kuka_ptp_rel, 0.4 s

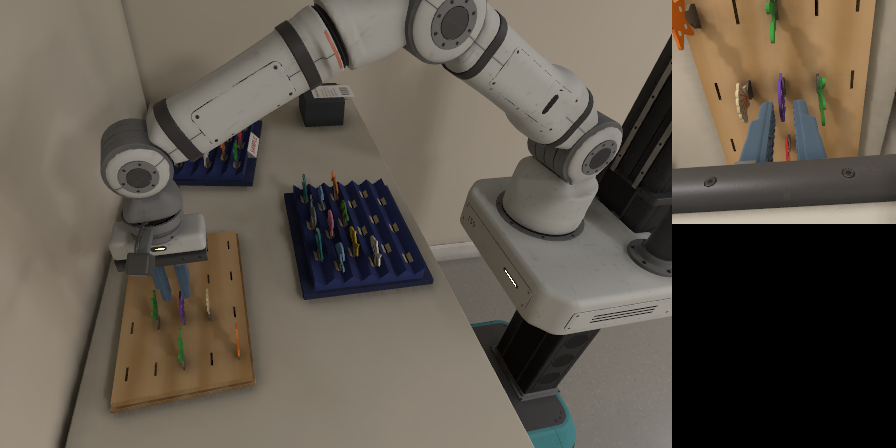R joints -9 51 67 0 63 -82, 731 104 94, -1 -1 -100, 100 2 -1, 15. Torso joints 503. Base. Camera 621 550 590, -20 -73 -65, -97 22 6

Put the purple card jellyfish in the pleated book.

PTP_REL {A1 0.03, A2 1.63, A3 0.94, A4 0.13, A5 -2.79, A6 -0.08}
